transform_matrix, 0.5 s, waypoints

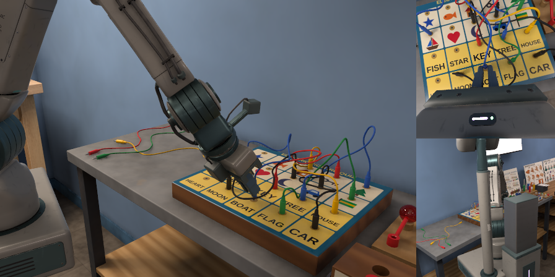R 489 -264 894, 57 4 -82, 6 -100 0, 10. Base. Camera 96 -759 1222, 48 81 -34, 86 -51 0
matrix: 0.817 0.064 0.574 0.489 0.050 -0.998 0.040 -0.264 0.575 -0.004 -0.818 0.894; gripper: 0.010
base: 0.000 0.000 0.000

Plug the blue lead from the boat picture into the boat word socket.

matrix: 0.818 0.064 0.571 0.489 0.050 -0.998 0.041 -0.265 0.573 -0.005 -0.820 0.879; gripper: 0.000
base: 0.000 0.000 0.001
